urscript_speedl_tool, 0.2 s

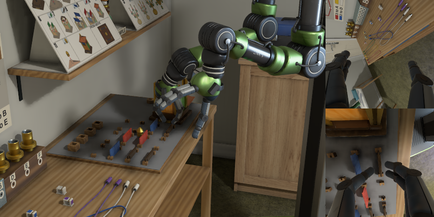R 20 725 1712, 6 100 -1, 95 -6 -32, 23, tips 0 -21 145, 12 19 147, -12 20 147. L 41 519 1224, -63 71 -31, 64 71 31, 126, tips 0 75 145, 12 -74 147, -12 -74 147. Base. Camera 790, 0 37 93, 100 0 0

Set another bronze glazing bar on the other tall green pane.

speedl(in_tool([-0.002, 0.002, 0.010, 0.02, -0.04, -0.01]), a=5) # right
rq_move(209) # right
set_thumb([0.000, 0.000, 0.000]) # right
set_index([0.000, 0.000, 0.000]) # right
set_middle([0.000, 0.000, 0.000]) # right
speedl(in_tool([0.000, 0.000, 0.000, 0.00, 0.00, 0.00]), a=5) # left
rq_move(0) # left
set_thumb([0.000, 0.000, 0.000]) # left
set_index([0.000, 0.000, 0.000]) # left
set_middle([0.000, 0.000, 0.000]) # left
set_base([0.000, 0.000, 0.00])
